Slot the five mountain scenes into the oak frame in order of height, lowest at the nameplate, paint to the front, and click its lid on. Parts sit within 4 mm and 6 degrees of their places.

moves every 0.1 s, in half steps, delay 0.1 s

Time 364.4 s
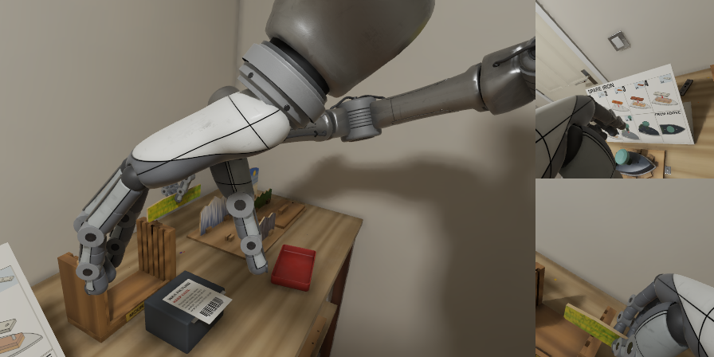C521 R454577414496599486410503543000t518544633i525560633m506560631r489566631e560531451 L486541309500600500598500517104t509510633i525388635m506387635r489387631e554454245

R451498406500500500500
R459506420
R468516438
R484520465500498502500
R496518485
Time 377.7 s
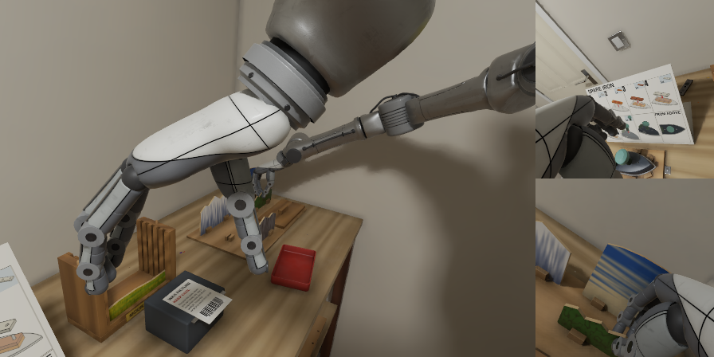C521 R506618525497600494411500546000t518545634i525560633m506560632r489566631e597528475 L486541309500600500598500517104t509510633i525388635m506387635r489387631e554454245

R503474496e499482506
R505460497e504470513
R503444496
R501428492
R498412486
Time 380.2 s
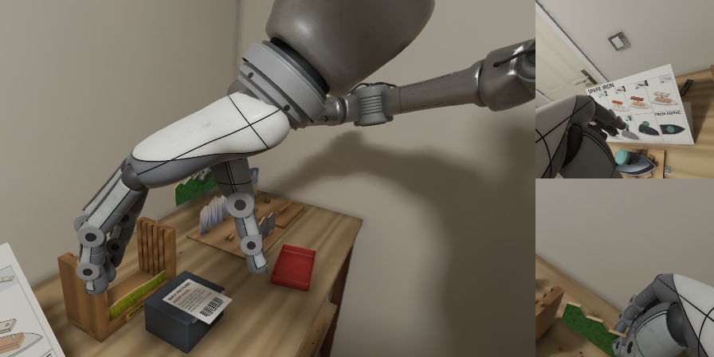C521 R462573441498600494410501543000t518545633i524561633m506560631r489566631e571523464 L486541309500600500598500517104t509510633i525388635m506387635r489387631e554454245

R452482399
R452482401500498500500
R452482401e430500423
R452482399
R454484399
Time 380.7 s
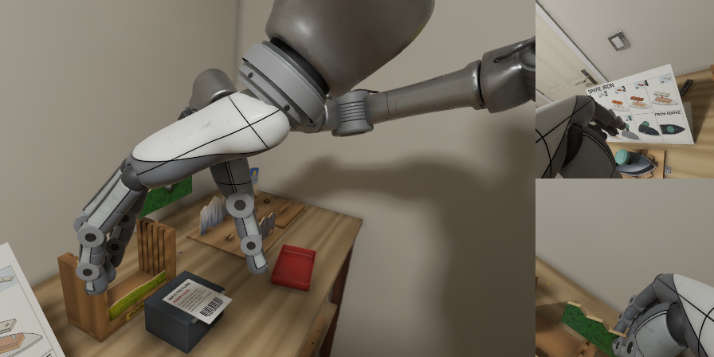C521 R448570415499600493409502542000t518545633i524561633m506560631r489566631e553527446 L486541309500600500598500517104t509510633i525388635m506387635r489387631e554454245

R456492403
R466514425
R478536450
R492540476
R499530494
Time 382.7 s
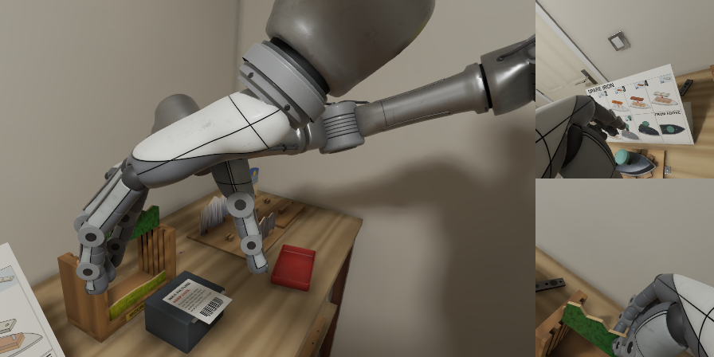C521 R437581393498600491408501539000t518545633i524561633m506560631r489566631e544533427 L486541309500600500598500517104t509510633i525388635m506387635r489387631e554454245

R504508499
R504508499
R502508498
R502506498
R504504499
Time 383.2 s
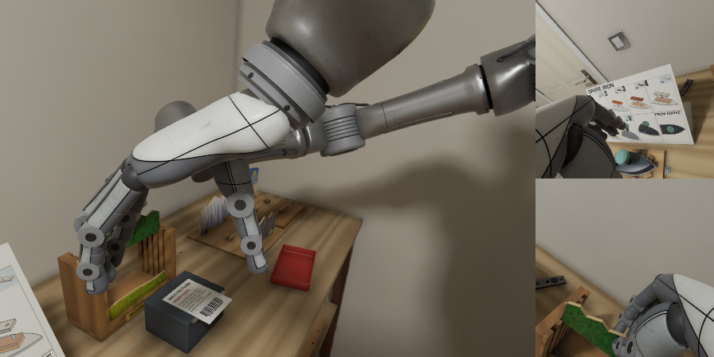C521 R437584393498600491408501539000t518545633i524561633m506560631r489566631e544534426 L486541309500600500598500517104t509510633i525388635m506387635r489387631e554454245

hold
hold
hold
R502506498
R502518498
R504536499e498508486
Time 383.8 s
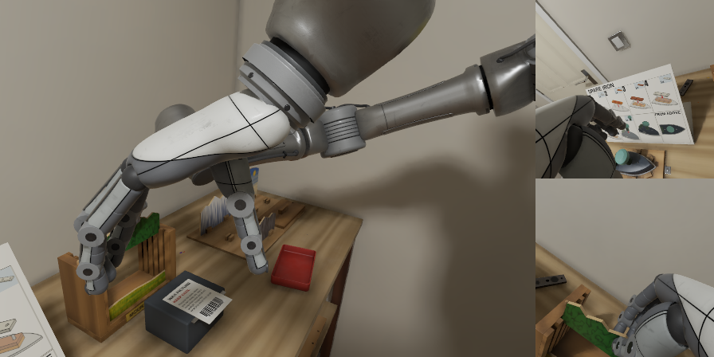C521 R437585393498600491408501539000t518545633i524561633m506560631r489566631e544534426 L486541309500600500598500517104t509510633i525388635m506387635r489387631e554454246

R504550499500498502500
R504560499
R504562499
R502562498
R502562498
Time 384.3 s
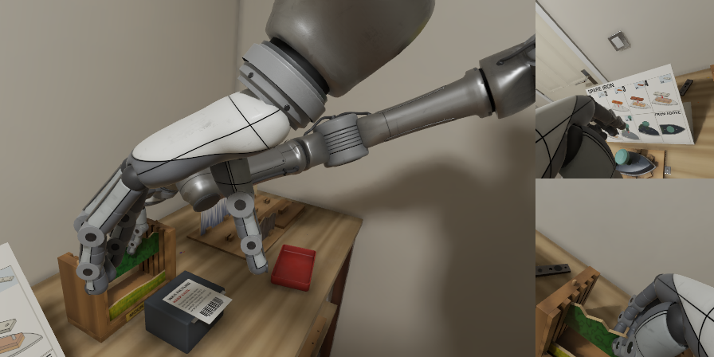C521 R437599393498600491408501539000t518545633i524561633m506560631r489566631e545539422 L486541309500600500598500517104t509510633i525388635m506387635r489387631e554454246

R504560499
R506556499
R504542499
R504528499
R505516497
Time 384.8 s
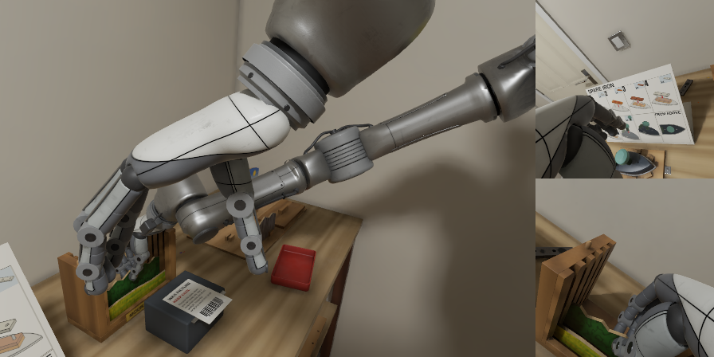C521 R437614393498600491408501539000t518545633i524561633m506560631r489566631e546545415 L486541309500600500598500517104t509510633i525388635m506387635r489387631e554454246

R504508499
R502502498
hold
R504498499
hold
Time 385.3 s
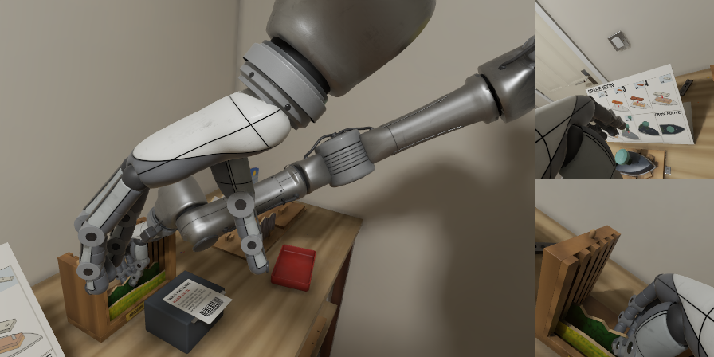C521 R437617393497600491408501539000t518545633i524561633m506560631r489566631e546545413 L486541309500600500598500517104t509510633i525388635m506387635r489387631e554454246

Rt502509497i499496499m500497499
Rt501503499i500499499m500499499
Rt500499500i500501500m500501500
Rr500501500
Rt500499500i500501500m500501500r500502500
Rt500499500i500501500m500501500
Ri500501500m500501500
Rr500499500
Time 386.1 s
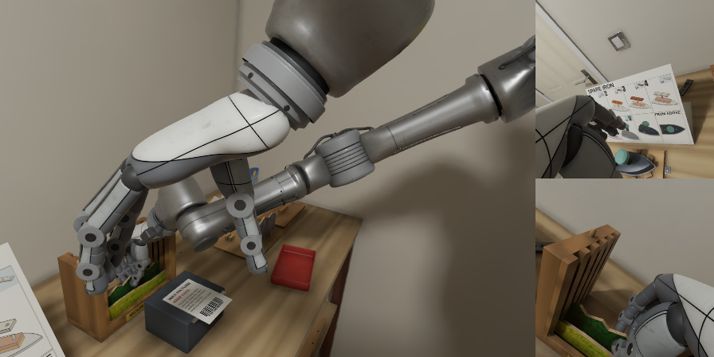C521 R437617393497600491408501539004t517543633i524563633m506562631r489568631e546546413 L486541309500600500598500517104t509510633i525388635m506387635r489387631e554454246

Rt500497500i500501500m500501501r500499500
Rt499494500i500502501m500503502
Rt499494501m500503503
R504494499t499494501i500504502m500505503r500502500
R504486499t499493501i501506501m500507502r500505500
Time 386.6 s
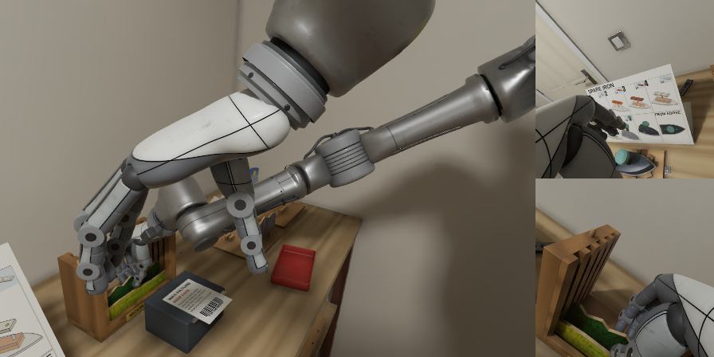C521 R437617393497600491408501539013t516537634i524566634m506565634r489567631e546546413 L486541309500600500598500517104t509510633i525388635m506387635r489387631e554454246

R504474499t499494500
R502454498e491480515
R504434499i500501500
R508412501
R513400508
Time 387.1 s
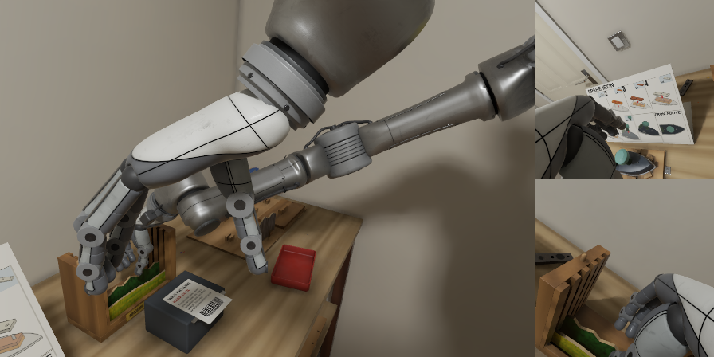C521 R437607393497600491408500539025t515530634i525571635m506572635r489572631e546543419 L486541309500600500598500517104t509510633i525388635m506387635r489387631e554454246

R521394520
R531398530e508462560
R547414545498502498500e522466571
R559432557e536474577
R569460569e549484579
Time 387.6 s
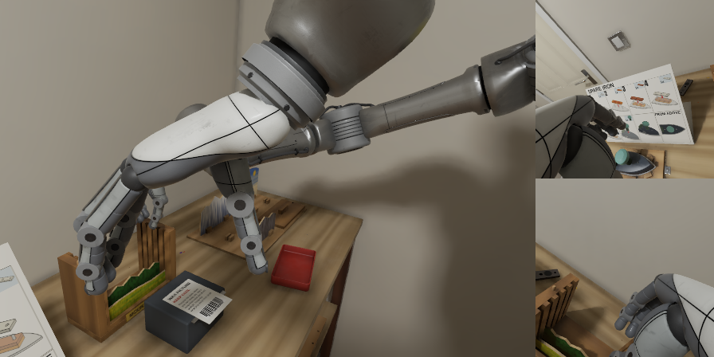C521 R445583401496600491408500540025t515530634i525571635m506572635r489572631e550535435 L486541309500600500598500517104t509510633i525388635m506387635r489387631e554454245

R577480574500502500500e560488579
R578500576
R578514576500502498500
R576524576498502498500
R576528576
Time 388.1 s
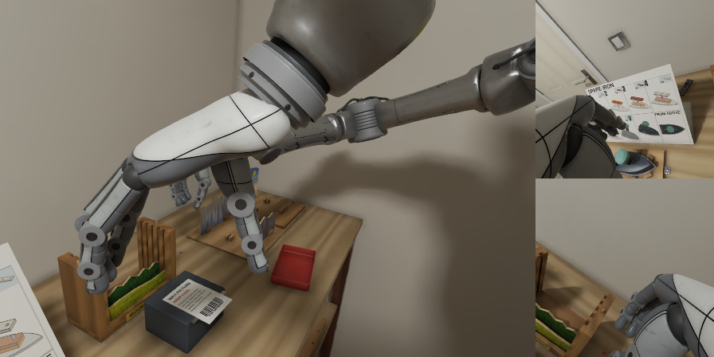C521 R464581420496599491409500541025t515530634i525571635m506572635r489572631e567532456 L486541309500600500598500517104t509510633i525388635m506387635r489387631e554454245

R575528574500502500500
R577528574
R577528574500502498500e569474546
R575528574e568472542
R575528574500502500500e567474536
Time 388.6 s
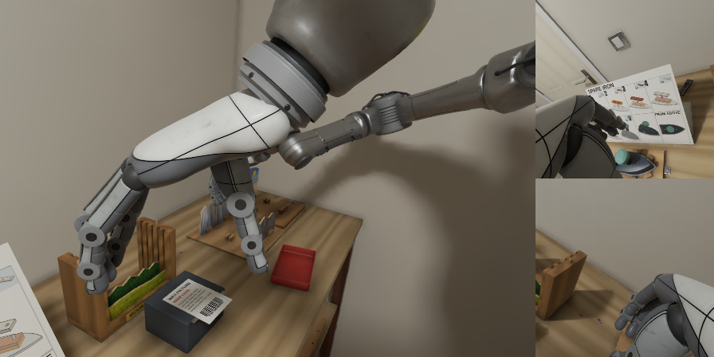C521 R483589440496599491409500543025t515530634i525571635m506572635r489572631e587528471 L486541309500600500598500517104t509510633i525388635m506387635r489387631e554454245

R575530572500504500500e570474532
R575528572
R573528569500502500500
R565524562
R552520549500502500500
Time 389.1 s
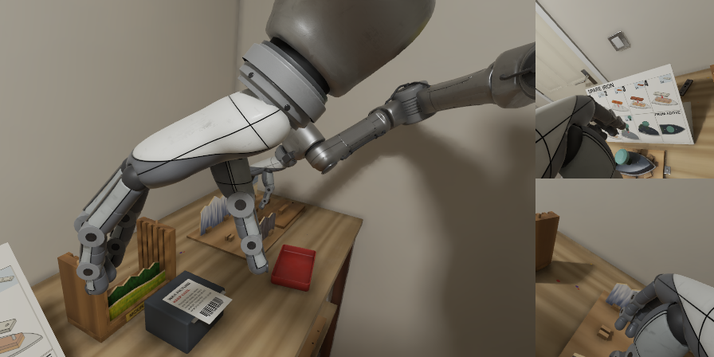C521 R502597459495599491410500544025t515530634i525571635m506572635r489572631e606520480 L486541309500600500598500517104t509510633i525388635m506387635r489387631e554454245

R535512534
R523508520
R513502508
hold
hold
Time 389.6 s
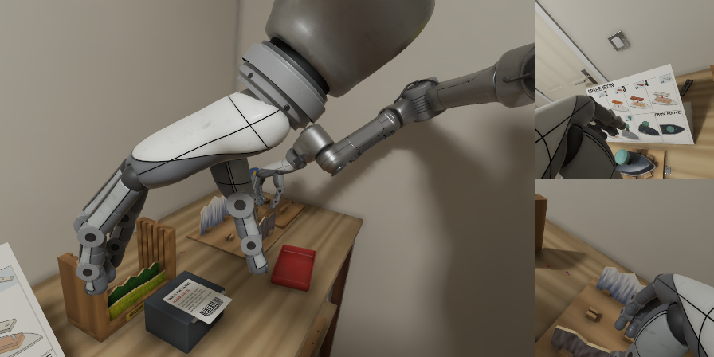C521 R508600466495599491411500545025t515530634i525571635m506572635r489572631e614517482 L486541309500600500598500517104t509510633i525388635m506387635r489387631e554454245

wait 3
R502498500
hold
R502498498
hold
hold
R502504498
R502514498
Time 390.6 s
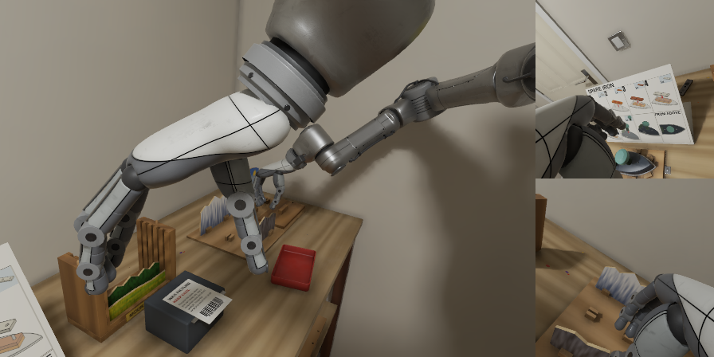C521 R508600466495599491411500545025t515530634i525571635m506572635r489572631e614517482 L486541309500600500598500517104t509510633i525388635m506387635r489387631e554454245

R502528498
R502538498
R502540498
R502536498
R504526499
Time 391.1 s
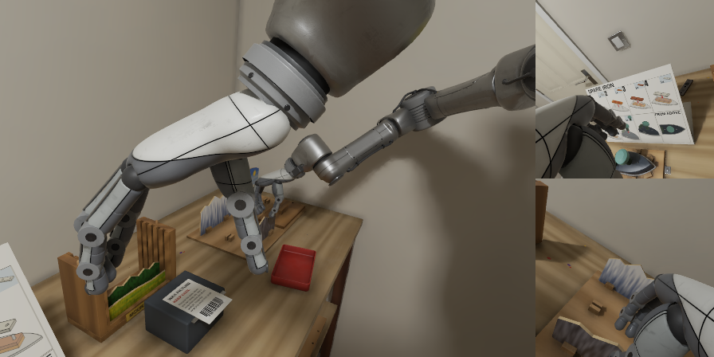C521 R508609466495599491411500545025t515530634i525571635m506572635r489572631e614526479 L486541309500600500598500517104t509510633i525388635m506387635r489387631e554454245

R505518497
hold
hold
hold
R502498498t501504500i501497500m501497500r500498501
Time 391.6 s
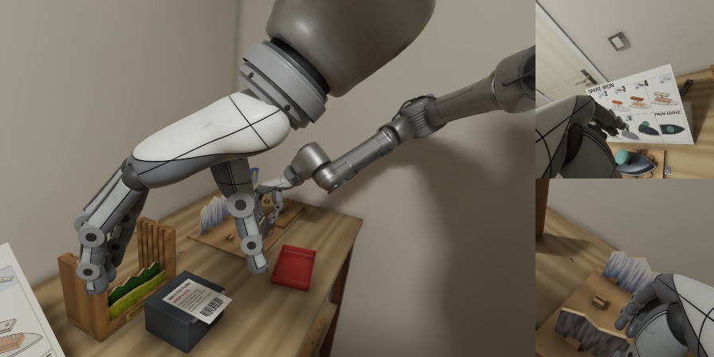C521 R508612466495599491411500545025t515530634i525571635m506572635r489572631e614528478 L486541309500600500598500517104t509510633i525388635m506387635r489387631e554454245

Rt501505500i501495499m501495498
Rt501505500i500495499m500495498r500497500
Rt501506500i500495499m500495498r500496499
Rt501506500i499495499m500495498r500496499
Rt501507499i499495499m500495498
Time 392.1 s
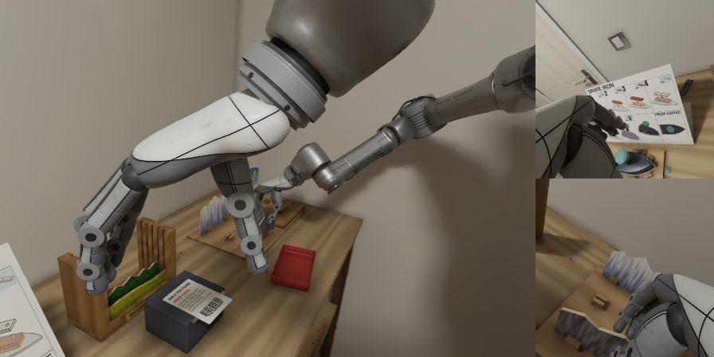C521 R508612466495599491411500545012t516537634i526565634m507565633r489568631e614529478 L486541309500600500598500517104t509510633i525388635m506387635r489387631e554454245

Rt501508498i499495498m499496498
Rt502508498i499495498m499496499
Rt501507498i500495498m500496499
Rt501507499
Rt501508498m500496498
Rm500495498
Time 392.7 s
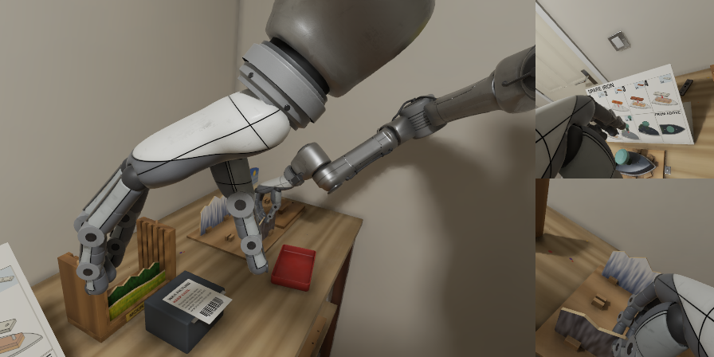C521 R508612466495599491411500545000t517543634i525560633m507560632r489566631e614529478 L486541309500600500598500517104t509510633i525388635m506387635r489387631e554454245

R502496498m500495497
R502488498i498496498
R502478498m499495497e493480507
R502464498
R502450498
R501434496
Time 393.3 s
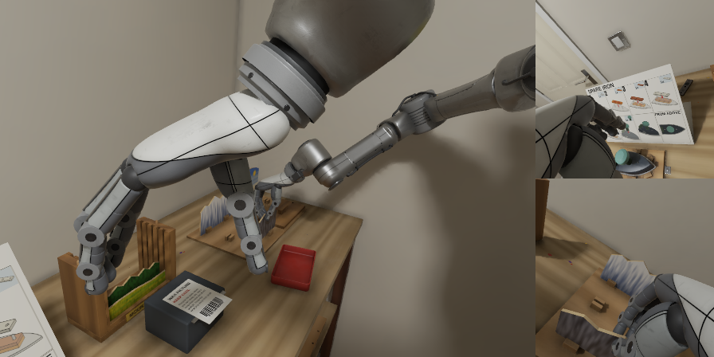C521 R508609466495599491411500545000t517544634i524560632m506560631r489566631e614525480 L486541309500600500598500517104t509510633i525388635m506387635r489387631e554454245

R499420494
R492406488
R485398481
R474400471e464428506
R464406461
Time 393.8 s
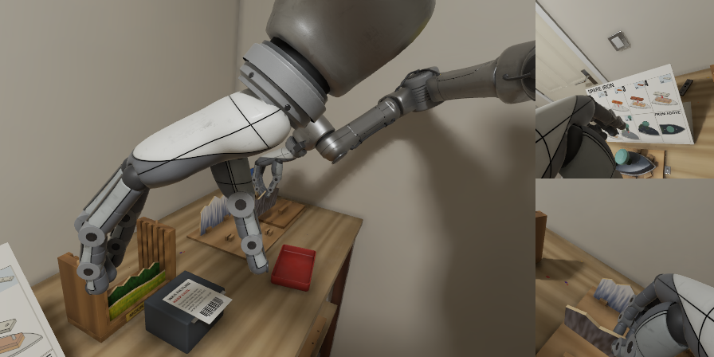C521 R506588464495599491411500545000t517543634i524560632m506559631r489566631e612508484 L486541309500600500598500517104t509510633i525388635m506387635r489387631e554454245

R451418451
R443430444
R434446436498498498500
R429460429
R427474427
